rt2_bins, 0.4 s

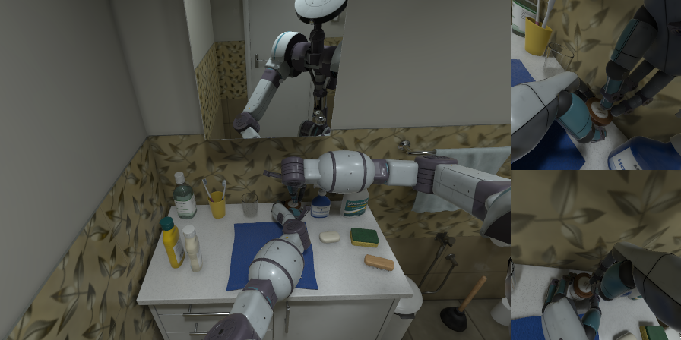R 673 -401 97, 2 -2 -100, 30 -95 3, 0, tips 20 52 152, 30 66 155, 6 67 154. L 692 -407 30, 18 -87 -46, -98 -20 0, 56, tips 21 -19 153, 30 -94 155, 6 -96 155. Camera 170 313 831, 59 -58 -56, -71 -70 -3

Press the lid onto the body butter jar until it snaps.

0 128 128 128 128 128 128 254 128 128 128 128 128 128 128 128 128 131 125 127 128 128 128 168 127 133 129 128 125 129 128 126 129
